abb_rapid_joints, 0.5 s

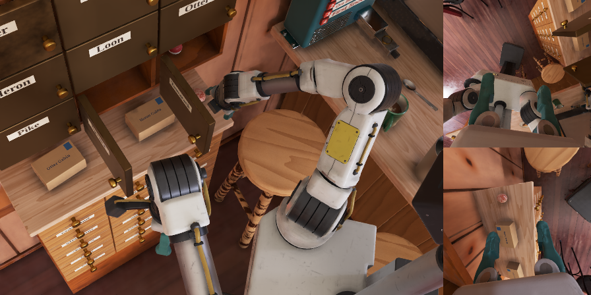R joints 110 36 69 130 103 -38 141, 304 -468 1186, 17 -31 -94, -76 56 -32, 62. L joints 35 30 104 77 150 -108 -119, 341 -19 1525, 0 0 -100, 0 -100 0, 72. Torso joints 904. Camera 305 263 2428, -2 -44 -90, -98 -19 12
T_ROB_R: MoveAbsJ [110.4,36.2,69.2,130.2,103.4,-37.9,141.1], vmax, fine, tool0;
T_ROB_R: g_MoveTo 62.0;
T_ROB_L: MoveAbsJ [35.3,29.7,104.2,77.1,149.6,-108.2,-119.5], vmax, fine, tool0;
T_ROB_L: g_MoveTo 72.0;
Set_torso [903.5];

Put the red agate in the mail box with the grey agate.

T_ROB_R: MoveAbsJ [100.5,45.5,54.3,132.0,63.9,-38.2,152.4], vmax, fine, tool0;
T_ROB_L: MoveAbsJ [35.3,29.8,104.1,77.0,149.6,-108.3,-119.5], vmax, fine, tool0;
